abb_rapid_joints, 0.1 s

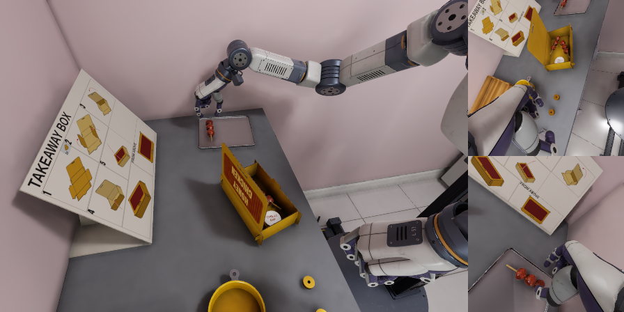R joints 22 42 3 83 41 -71 -3, 591 -497 78, -1 0 -100, 100 -8 -1, 23, tips 15 20 124, 15 73 125, 7 43 74, -10 40 66, -22 39 60. L joints 72 47 -72 129 71 -87 40, 401 119 192, -24 20 -95, -74 60 31, 32, tips 15 -15 108, 16 -79 109, 6 -44 74, -10 -40 66, -21 -39 59. Torso joints 719. Base. Camera 672 202 593, -17 -67 -72, -97 23 1
T_ROB_R: MoveAbsJ [21.5,41.9,2.6,82.5,41.0,-70.9,-2.6], vmax, fine, tool0;
T_ROB_R: g_MoveTo 23.4;
T_ROB_R: Set_thumb [14.7,19.9,124.0];
T_ROB_R: Set_index [15.2,73.2,125.1];
T_ROB_R: Set_middle [6.5,43.2,74.0];
T_ROB_R: Set_ring [-9.8,40.2,65.8];
T_ROB_R: Set_little [-21.5,39.4,59.7];
T_ROB_L: MoveAbsJ [71.5,47.0,-71.5,129.5,71.0,-87.0,39.8], vmax, fine, tool0;
T_ROB_L: g_MoveTo 31.8;
T_ROB_L: Set_thumb [15.1,-14.6,107.8];
T_ROB_L: Set_index [15.5,-79.3,109.1];
T_ROB_L: Set_middle [6.0,-43.6,74.4];
T_ROB_L: Set_ring [-9.6,-40.2,66.1];
T_ROB_L: Set_little [-21.2,-39.3,59.4];
Set_torso [719.4];
Set_base [0.0,0.0,0.0];

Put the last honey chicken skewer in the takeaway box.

T_ROB_R: MoveAbsJ [21.2,41.6,2.6,82.3,40.6,-70.3,-2.4], vmax, fine, tool0;
T_ROB_R: g_MoveTo 23.5;
T_ROB_R: Set_thumb [14.4,20.0,124.2];
T_ROB_R: Set_index [15.1,73.4,125.2];
T_ROB_R: Set_middle [6.5,43.2,74.1];
T_ROB_R: Set_ring [-9.9,40.1,65.9];
T_ROB_R: Set_little [-21.3,39.5,59.7];
T_ROB_L: g_MoveTo 32.4;
T_ROB_L: Set_thumb [15.2,-14.5,107.8];
T_ROB_L: Set_index [15.2,-79.9,108.9];
T_ROB_L: Set_middle [6.0,-43.5,74.7];
T_ROB_L: Set_ring [-9.6,-40.1,66.4];
T_ROB_L: Set_little [-21.4,-39.4,58.7];
Set_base [0.0,-0.1,0.0];
